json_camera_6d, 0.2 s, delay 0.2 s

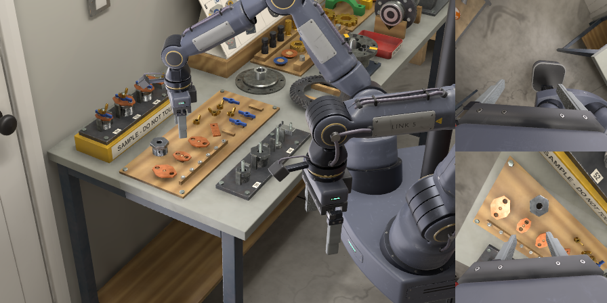R -125 -67 2019, 2 82 58, -20 -56 80, 62. L 169 134 1368, 2 82 58, -21 -56 80, 110. Base. Camera 1210, -1 -82 -58
{"right": {"position": [-0.125, -0.067, 2.019], "rotation": [-0.979, 0.131, -0.156, -0.203, -0.562, 0.802], "gripper": 0.062}, "left": {"position": [0.169, 0.134, 1.368], "rotation": [-0.977, 0.137, -0.166, -0.215, -0.561, 0.799], "gripper": 0.110}, "base": [0.000, 0.000, 0.000]}

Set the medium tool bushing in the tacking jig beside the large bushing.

{"right": {"position": [-0.184, -0.057, 2.042], "rotation": [-0.991, 0.083, -0.100, -0.130, -0.570, 0.811], "gripper": 0.062}, "left": {"position": [0.169, 0.134, 1.368], "rotation": [-0.977, 0.137, -0.166, -0.215, -0.561, 0.799], "gripper": 0.110}, "base": [0.000, 0.000, 0.000]}
